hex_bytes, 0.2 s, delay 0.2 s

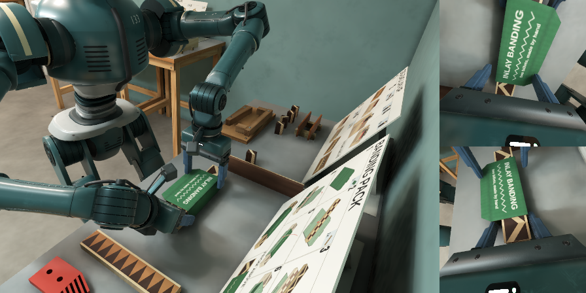R -69 484 460, 37 69 62, 86 -1 -50, 64. L -11 454 563, -1 100 0, -86 -1 51, 87. Base. Camera 500, 3 54 84, 100 -6 0

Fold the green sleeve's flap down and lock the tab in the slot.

8008008008008008006D5800800800800800800366800800800
